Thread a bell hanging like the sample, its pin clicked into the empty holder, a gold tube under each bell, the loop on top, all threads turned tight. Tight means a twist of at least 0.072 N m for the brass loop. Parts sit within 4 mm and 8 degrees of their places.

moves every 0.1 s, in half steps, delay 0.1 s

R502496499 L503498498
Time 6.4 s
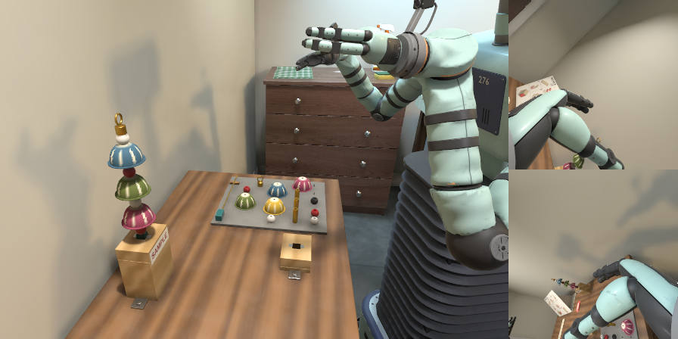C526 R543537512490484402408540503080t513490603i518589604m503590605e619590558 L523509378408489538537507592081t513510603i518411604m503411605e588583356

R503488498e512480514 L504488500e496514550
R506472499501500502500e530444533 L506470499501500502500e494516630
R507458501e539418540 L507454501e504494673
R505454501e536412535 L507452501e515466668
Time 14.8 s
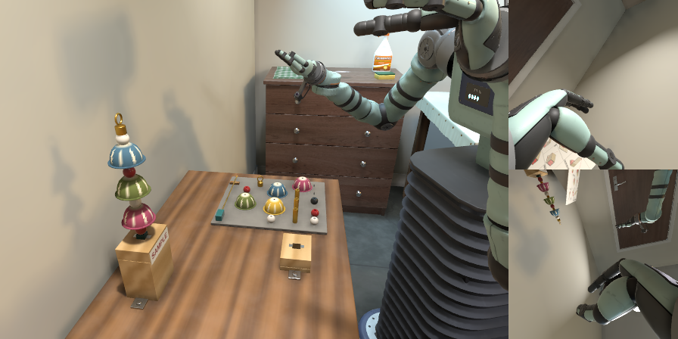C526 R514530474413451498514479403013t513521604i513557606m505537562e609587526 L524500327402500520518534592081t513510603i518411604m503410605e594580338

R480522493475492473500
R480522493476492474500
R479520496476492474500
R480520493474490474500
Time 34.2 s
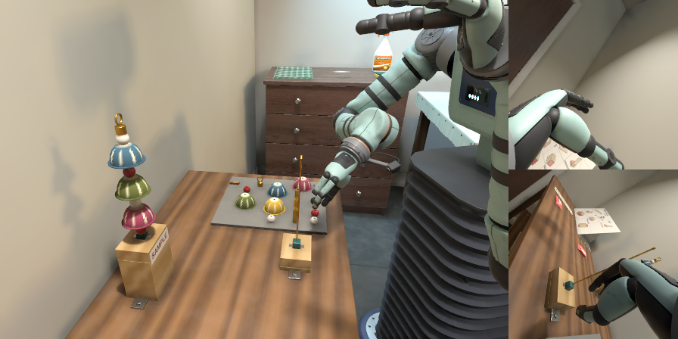C526 R534592400460591490436465432015t513520604i513559605m505537562e572582493 L525500326402499520518534592081t513510603i518411604m503410605e593579338

R508498530474524487500
R506498531474524487500e535522517
R506498531474524487500e535520517
R506498531474524487500e538522515
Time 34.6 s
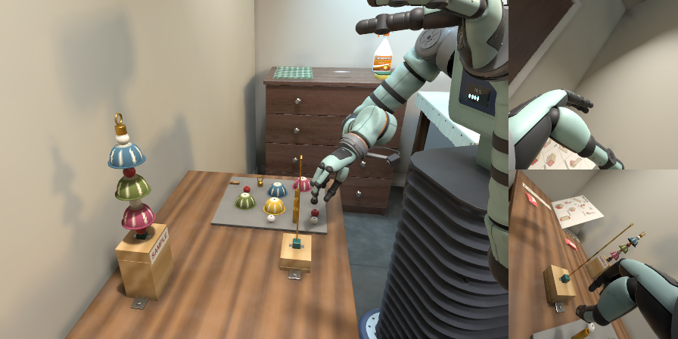C526 R535592407468592478421461452015t513520604i513559605m505537562e580588497 L525500326402499520518534592081t513510603i518411604m503410605e593579338

R507498533474524487500
R509500536474524487500
R509500536475524489500
R509498536475524489500
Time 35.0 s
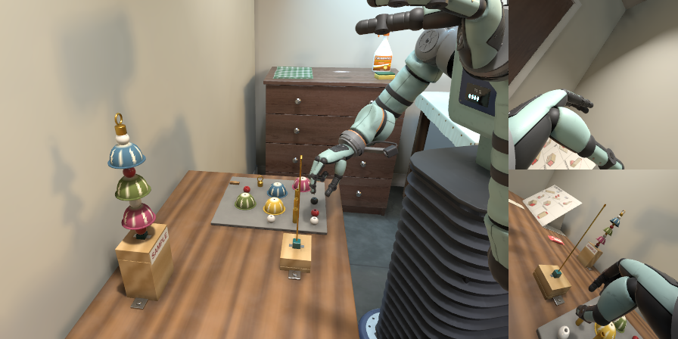C526 R536593414473590466410463475015t513520604i513559605m505537562e590593501 L525500326402499520518534592081t513510603i518411604m503410605e593579338

R509498536474524487500
R509500536474524487500
R509500536474524487500e543512510
R508500534474524487500e542510509
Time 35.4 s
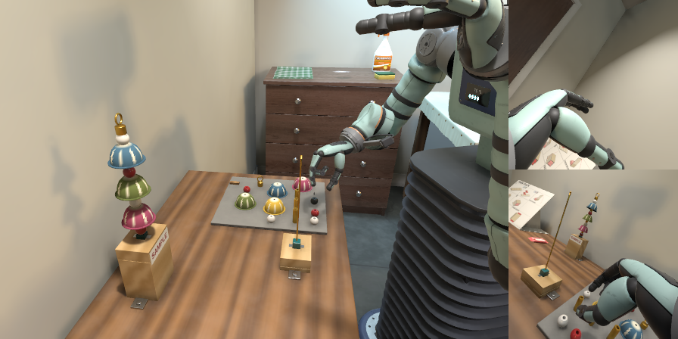C526 R538593421475585453405470498015t513520604i513559605m505537562e601596503 L525500326402499520518534592081t513510603i518411604m503410605e593579338

R508500534474522487500
R508500534474522487500
R508502530476524486500
R508508526476524486500
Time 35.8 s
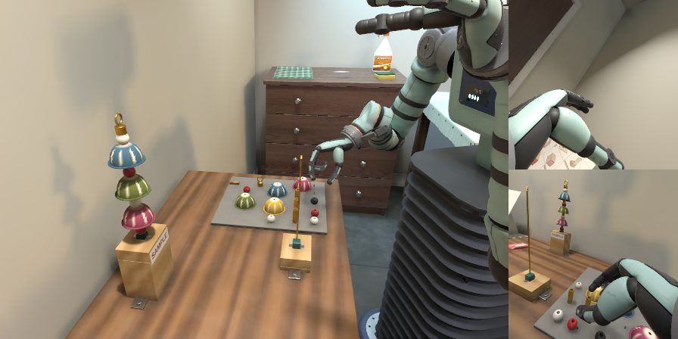C526 R539593428475577442403483520015t513520604i513559605m505537562e611598504 L525500326402499520518534592081t513510603i518411604m503410605e593579338

R504524519474524487500
R501540513477522488500
R499544503483516491500e529502495
R499538494491510496500
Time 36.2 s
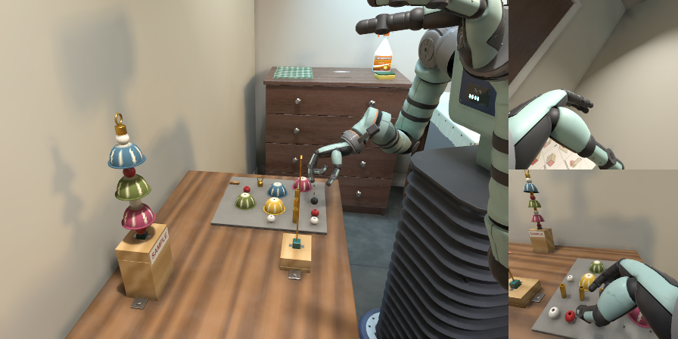C526 R539598432472570434407497536015t513520604i513559605m505537562e620600502 L525500326402499520518534592081t513510603i518411604m503410605e593579338

R499522494495504499500
hold
hold
hold
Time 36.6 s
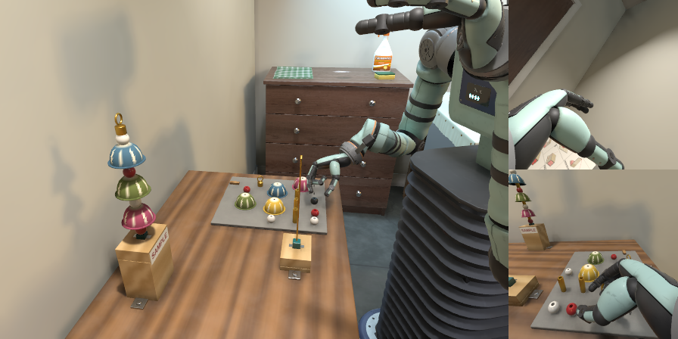C526 R538604430471567431408501540015t513520604i513559605m505537562e622600502 L524500326402499520518534592081t513510603i518411604m503410605e594579338

R494492485t500501500i500498500
R485484465t500507499i501493499
R475474440t500501500i500499500e446506450
R466468420498502501500t500505499i500496499e413498453
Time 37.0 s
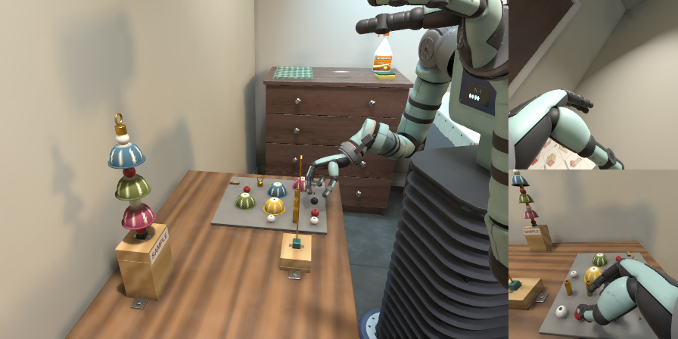C526 R535601423471567432408501540010t513523604i513555605m505537562e616601495 L525500326402499520518534592081t513510603i518411604m503410605e593579338

R460470410t501515496i502486496m500500498e395488456
R458478406499500503500t500502500i500498500m500499500e391476458
R459492408498500504500t501509498i501491498m500500499e395468461
R464504412t500492503i499508503m500500501e413466455
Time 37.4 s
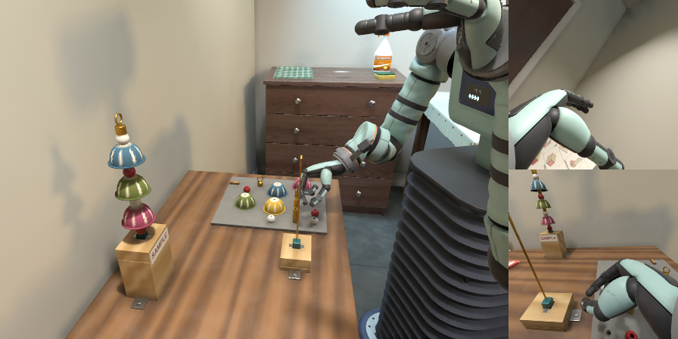C526 R526597402469565431409500541000t513530603i514549604m506536561e593596485 L524500326402500520518534592081t513510603i518411604m503410605e593579338

R469508430t500493502m500500501e446474453
R478508448t499496502i499504502e470482460
R485510465t500504500i500497500e480488470
R491510475t500506500i500494500e487492477
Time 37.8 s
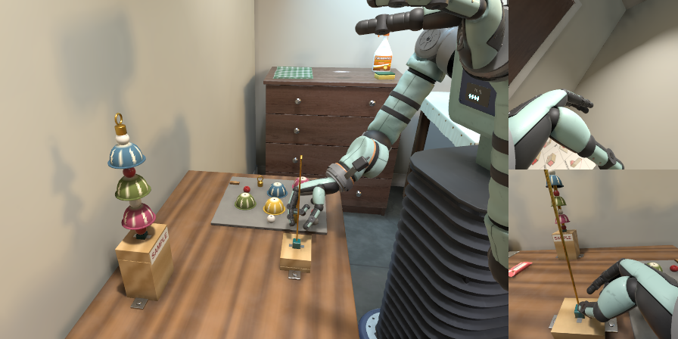C526 R521600389469565431409500541006t513526605i513553605m506536562e585592476 L525500326402499520518534592081t513510603i518411604m503410605e593579338

R495504487t500506500i501495500e493496488
Rt500504500i501495500e495498496
Rt500504500i501495500
Rt500504500i501495500
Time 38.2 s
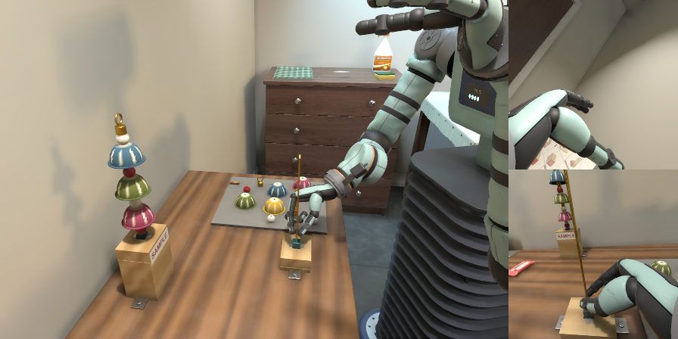C526 R520601387469565431409500541000t513532605i514547606m506536562e584592474 L525500326402499520518534592081t513510603i518411604m503410605e593579338

Rt499505500i500495500
Rt501510496i502489495m500500499
Rt503522489i504478488m500500497
R501502502t505532480i507469479
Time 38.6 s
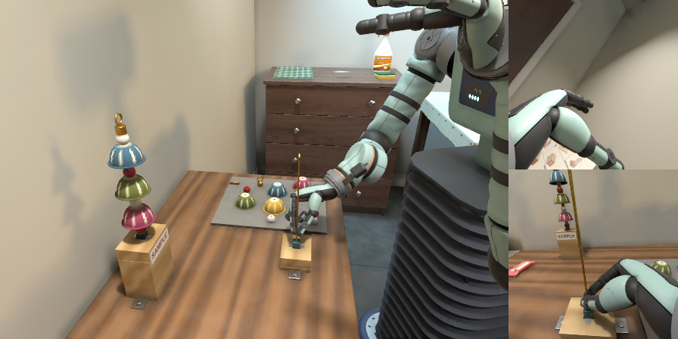C526 R520601387469565431409500541000t514535604i515542605m506536561e584592474 L525500326402499520518534592081t513510603i518411604m503410605e593579338

R502508503t504532479i506471479m500500497
R504510507500502500500t502527482m500500497
R505510509i506474481
R505512509t497525484m500500497
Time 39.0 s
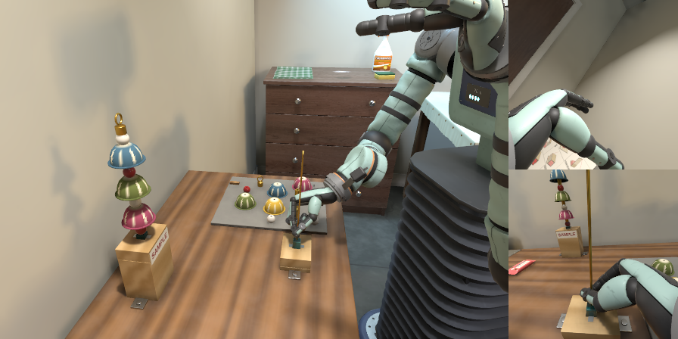C526 R520603386469565431409500541000t522542601i515538602m506537558e585592473 L525500326402499520518534592081t513510603i518411604m503410605e593579338

R505514509i506475482
R505514509t495523485m500500497
R504512511
R505510513m500500498
